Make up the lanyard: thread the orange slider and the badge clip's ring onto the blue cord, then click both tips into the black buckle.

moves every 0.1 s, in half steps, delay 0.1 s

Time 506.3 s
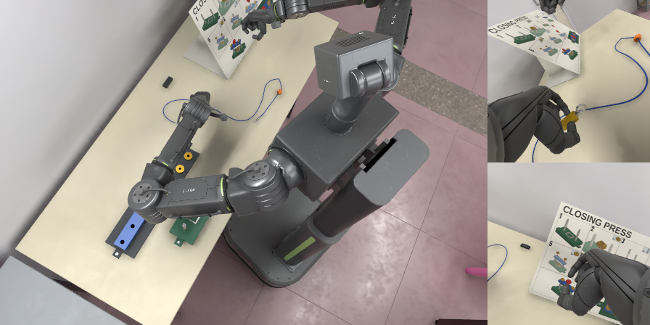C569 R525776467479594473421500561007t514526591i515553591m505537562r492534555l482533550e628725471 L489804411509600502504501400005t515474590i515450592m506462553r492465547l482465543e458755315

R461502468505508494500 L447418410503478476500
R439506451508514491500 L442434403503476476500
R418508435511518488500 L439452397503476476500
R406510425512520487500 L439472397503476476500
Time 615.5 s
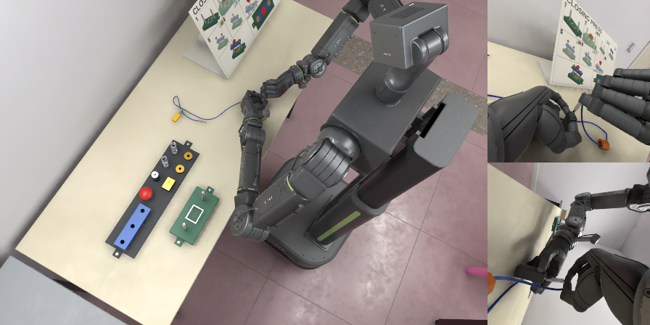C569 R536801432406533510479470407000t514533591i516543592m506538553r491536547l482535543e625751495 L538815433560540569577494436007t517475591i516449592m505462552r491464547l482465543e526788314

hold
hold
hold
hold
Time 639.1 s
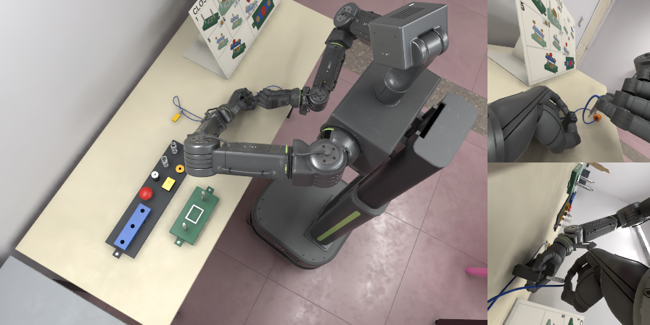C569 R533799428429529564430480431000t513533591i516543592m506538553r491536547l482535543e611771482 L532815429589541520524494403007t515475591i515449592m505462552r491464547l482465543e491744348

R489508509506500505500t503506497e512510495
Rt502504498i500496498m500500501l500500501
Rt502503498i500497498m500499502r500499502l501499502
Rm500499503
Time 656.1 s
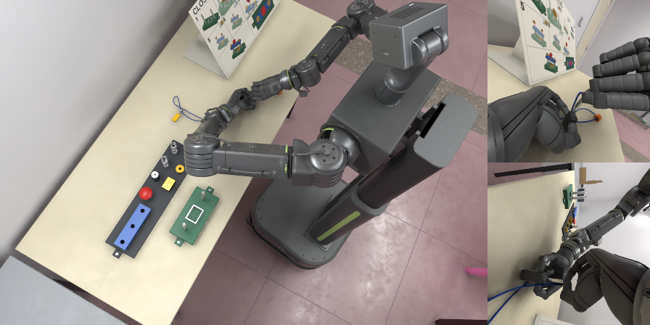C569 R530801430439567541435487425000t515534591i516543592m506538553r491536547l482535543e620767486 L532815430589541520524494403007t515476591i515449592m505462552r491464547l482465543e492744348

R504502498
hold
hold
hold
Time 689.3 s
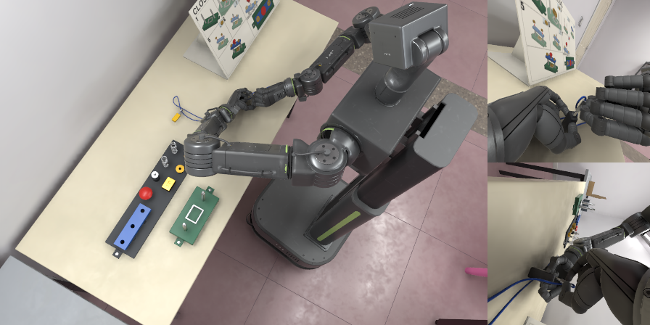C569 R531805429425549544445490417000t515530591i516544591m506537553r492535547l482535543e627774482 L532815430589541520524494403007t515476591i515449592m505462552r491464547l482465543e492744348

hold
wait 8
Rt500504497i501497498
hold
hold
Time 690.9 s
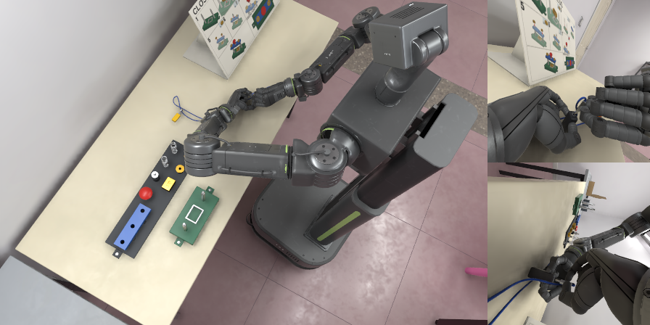C569 R531805429425549544445490417000t515531590i516545591m506537553r492535547l482535543e627774482 L532815430589541520524494403007t515476591i515449592m505462552r491464547l482465543e492744348

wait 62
R500500500
R499500501
hold
hold
hold
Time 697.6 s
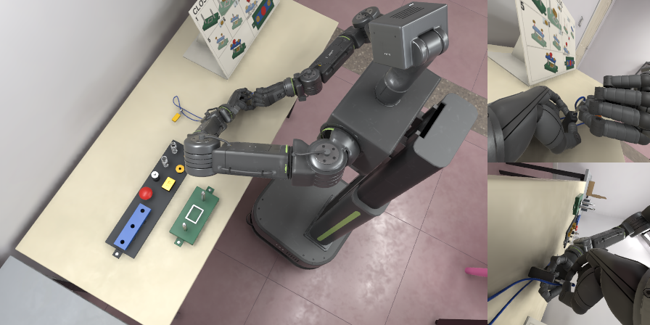C569 R531805429425549544445490417000t515531590i516545591m506537553r492535547l482535543e627774482 L532815430589541520524494403007t515476591i515449592m505462552r491464547l482465543e492744348

R501500501
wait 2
R501500499
R501502499
hold
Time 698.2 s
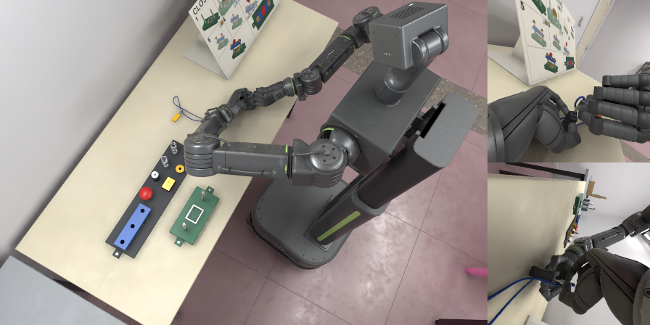C569 R531805430425549544445490417000t515531590i516545591m506537553r492535547l482535543e627774483 L532815430589541520524494403007t515476591i515449592m505462552r491464547l482465543e492744348

hold
hold
R501502499t501505498
hold
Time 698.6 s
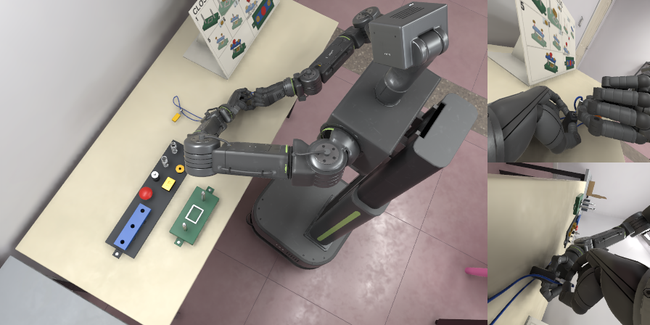C569 R531806430425549544445490417000t515531590i516545591m506537553r492535547l482535543e627774482 L532815430589541520524494403007t515476591i515449592m505462552r491464547l482465543e492744348

hold
hold
hold
hold
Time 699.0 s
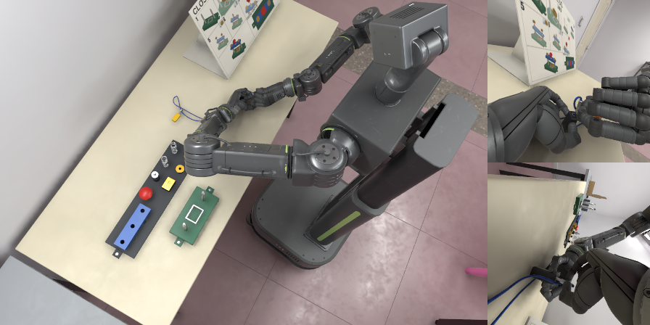C569 R531806430425549544445490417000t515531590i516545591m506537553r492535547l482535543e627774482 L532815430589541520524494403007t515476591i515449592m505462552r491464547l482465543e492744348

hold
hold
hold
hold
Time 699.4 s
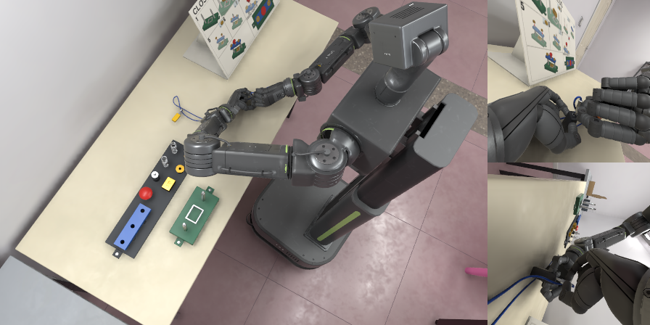C569 R531806430425549544445490417000t515531590i516545591m506537553r492535547l482535543e627774482 L532815430589541520524494403007t515476591i515449592m505462552r491464547l482465543e492744348

hold
hold
hold
hold
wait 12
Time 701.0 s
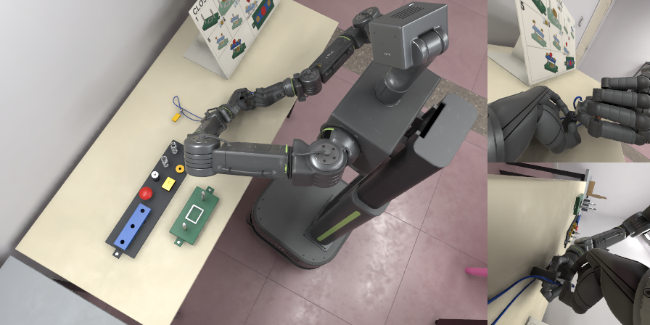C569 R531806430425549544445490417000t515531590i516545591m506537553r492535547l482535543e627774482 L532815430589541520524494403007t515476591i515449592m505462552r491464547l482465543e492744348

R500496500
R501494499
R501494499
hold
hold
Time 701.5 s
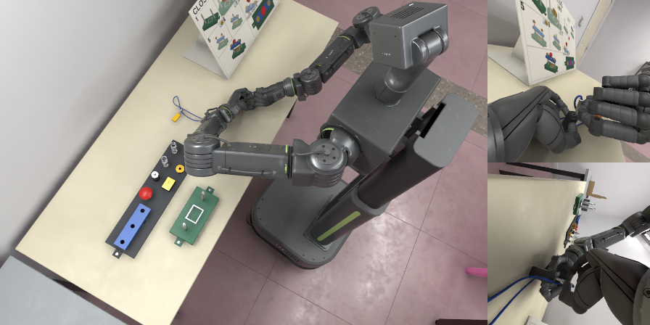C569 R531805429425549544445490417000t515531590i516545591m506537553r492535547l482535543e627774482 L532815430589541520524494403007t515476591i515449592m505462552r491464547l482465543e492744348

hold
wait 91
R501498499505500507500
R503500500508500515500
R504500498511500521500
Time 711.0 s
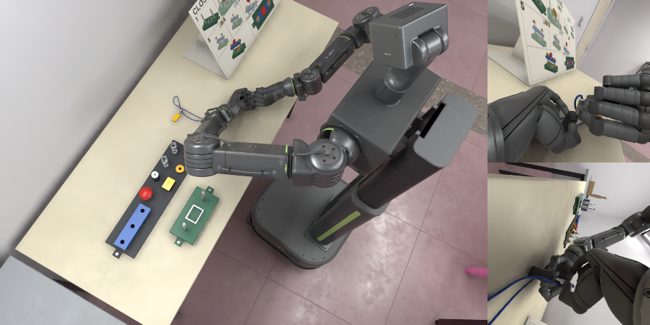C569 R530805430424547544445490417000t515531590i516545591m506537553r492535547l482535543e628775482 L532815430589541520524494403007t515476591i515449592m505462552r491464547l482465543e492744348

R504502498513500522500
hold
hold
hold
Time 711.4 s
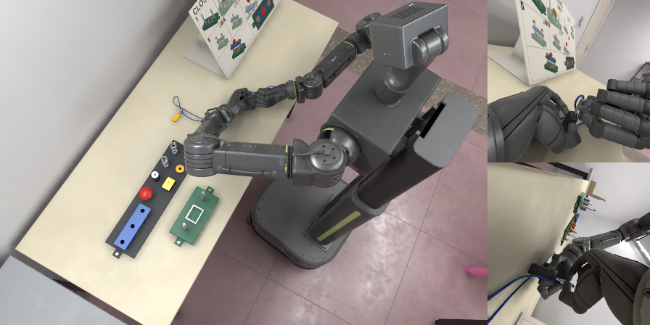C569 R531805430420537547446489416000t515531590i516545591m506537553r492535547l482535543e631778479 L532815430589541520524494403007t515476591i515449592m505462552r491464547l482465543e492744348

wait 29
R500500500
hold
hold
R500500500
hold
R501502499
hold
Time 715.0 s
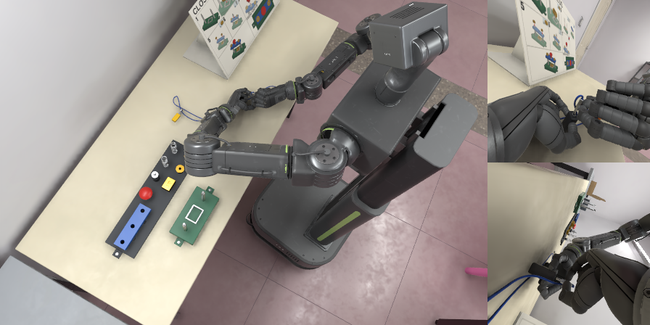C569 R530805430419536547447489416000t515531590i516545591m506537553r492535547l482535543e631778479 L532815430589541520524494403007t515476591i515449592m505462552r491464547l482465543e492744348

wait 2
R500500500
hold
R500502500
hold
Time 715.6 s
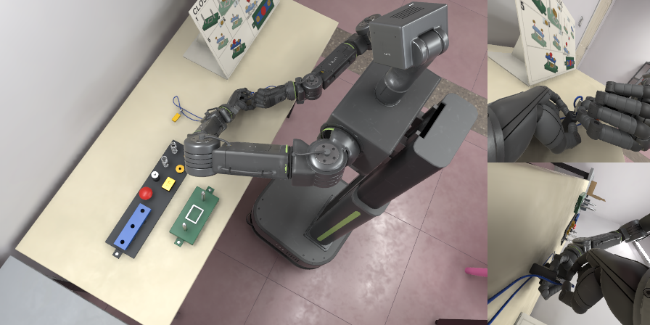C569 R530806430419536547447489416000t515531590i516545591m506537553r492535547l482535543e631778479 L532815430589541520524494403007t515476591i515449592m505462552r491464547l482465543e492744348

hold
hold
R501500499
hold
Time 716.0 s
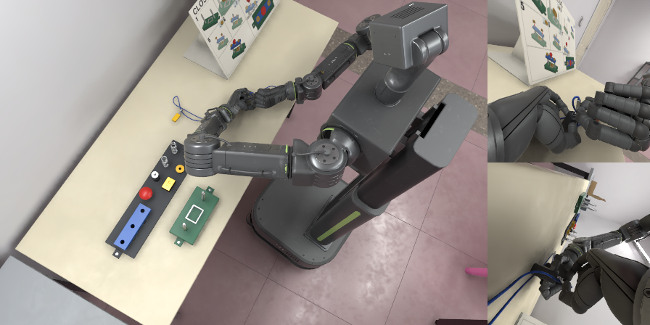C569 R530806430419536547447489416000t515531590i516545591m506537553r492535547l482535543e631778479 L532815430589541520524494403007t515476591i515449592m505462552r491464547l482465543e492744348

hold
hold
hold
hold
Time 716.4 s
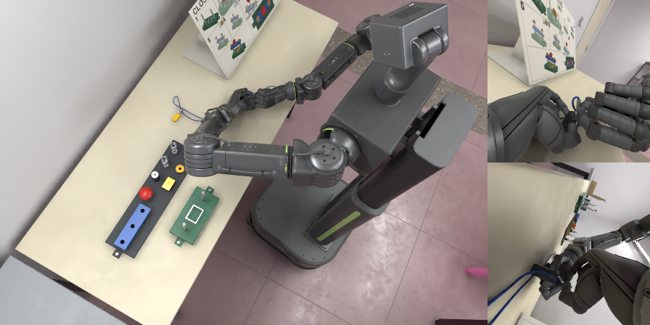C569 R530806430419536547447489416000t515531590i516545591m506537553r492535547l482535543e631778479 L532815430589541520524494403007t515476591i515449592m505462552r491464547l482465543e492744348

hold
hold
hold
hold
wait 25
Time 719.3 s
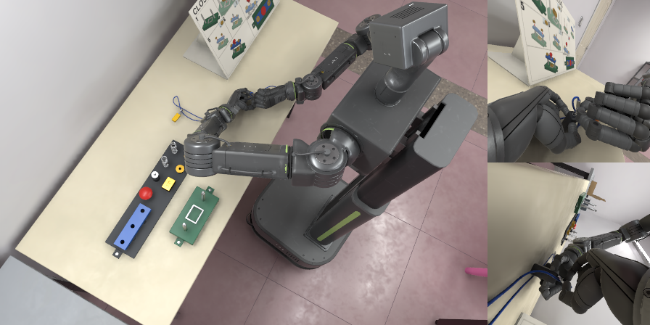C569 R530806430419536547447489416000t515531590i516545591m506537553r492535547l482535543e631778479 L532815430589541520524494403007t515476591i515449592m505462552r491464547l482465543e492744348

hold
hold
hold
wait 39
R507490495499502499500
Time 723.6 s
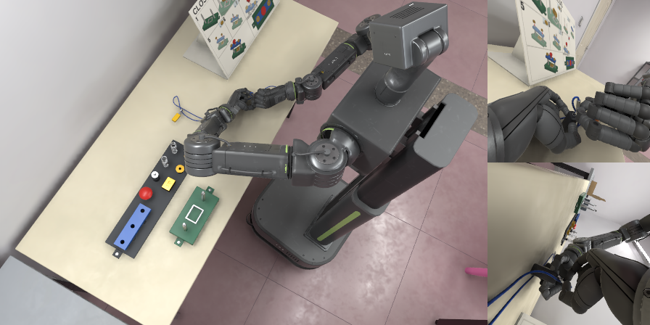C569 R530806430419536547447489416000t515531590i516545591m506537553r492535547l482535543e631778479 L532815430589541520524494403007t515476591i515449592m505462552r491464547l482465543e492744348

R514482491496504496500
R527480479488508489500e496494504
R539484468479512481500e497500500
R540494464470516473500e493508493
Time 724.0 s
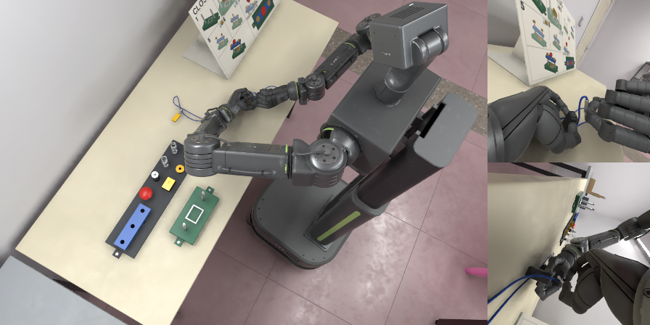C569 R533804428422541548444488418000t515531590i516545591m506537553r492535547l482535543e631778479 L532815430589541520524494403007t515476591i515449592m505462552r491464547l482465543e492744348

R536502465463522467500e487516488
R529508470460524464500e481518486
R524512473458526463500e478518483
R521514473457526461500e478516483
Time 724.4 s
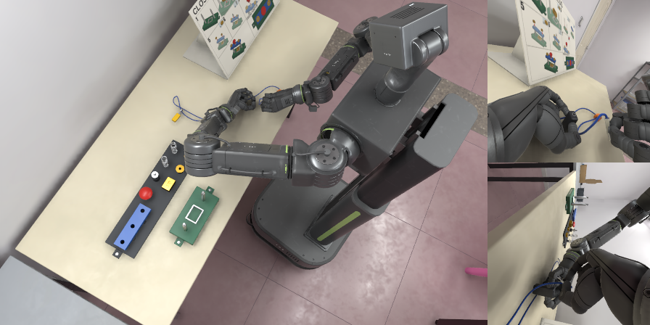C569 R540806422441567544429483431000t515531590i516545591m506537553r492535547l482535543e629781477 L532815430589541520524494403007t515476591i515449592m505462552r491464547l482465543e492744348

R520514475457526461500e478514483
R518516476457526461500e479514484
R517518478457526461500
R516524482457526461500
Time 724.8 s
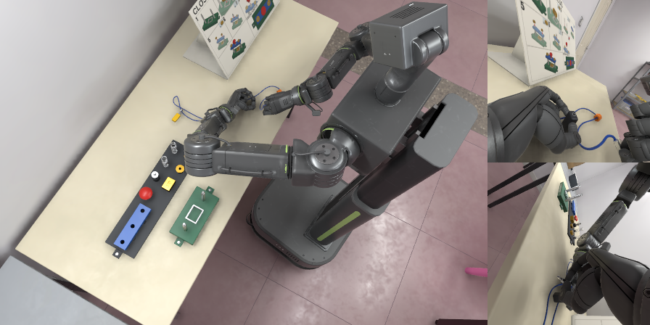C569 R544809417465588531416485448000t515531590i516545591m506537553r492535547l482535543e625783474 L532815430589541520524494403007t515476591i515449592m505462552r491464547l482465543e492744348

R515530484457526461500
R512536487457526461500
R509538487460526464500
R506536490467520471500
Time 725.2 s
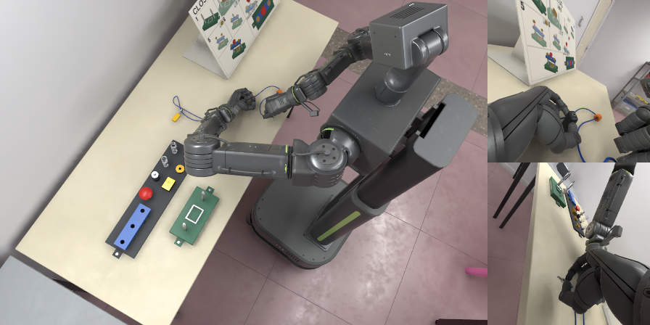C569 R546815414487598513408493462000t515531590i516545591m506537553r492535547l482535543e625785472 L532815430589541520524494403007t515476591i515449592m505462552r491464547l482465543e492744348

R505532494478514480500
R503528497487508488500
R503522500
hold
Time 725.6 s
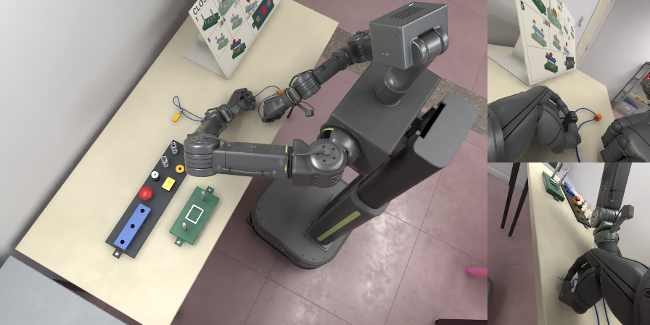C569 R548821413500600500404500471000t515531590i516545591m506537553r492535547l482535543e625786470 L532815430589541520524494403007t515476591i515449592m505462552r491464547l482465543e492744348

R503506500
hold
hold
hold
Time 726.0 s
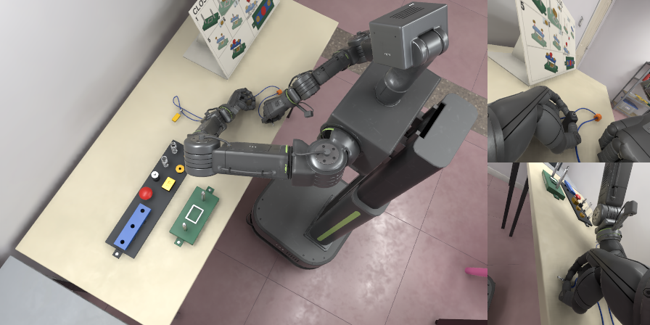C569 R548822413500600500404500471000t515531590i516545591m506537553r492535547l482535543e626787470 L532815430589541520524494403007t515476591i515449592m505462552r491464547l482465543e492744348

Rt501502499i500498499
Rt500499500i500499500
Ri500501500
Rt500498500i500502500
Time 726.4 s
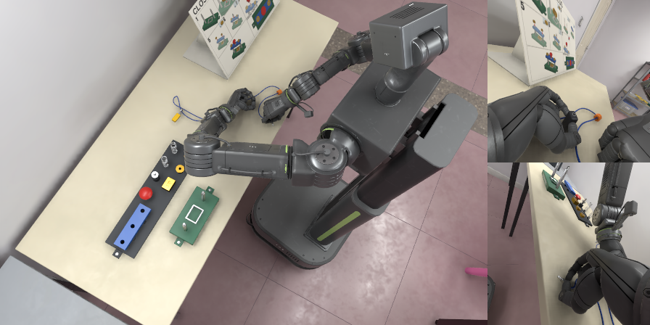C569 R548822413500600500404500471000t516530590i516545591m506537553r492535547l482535543e626787470 L532815430589541520524494403007t515476591i515449592m505462552r491464547l482465543e492744348

Rt500497500i500505500m500500501r500500501l500500501
Rt499496500i499507500m500499504r500499503
Rm500500505l500498504
Rm500500505r500499506l500499503
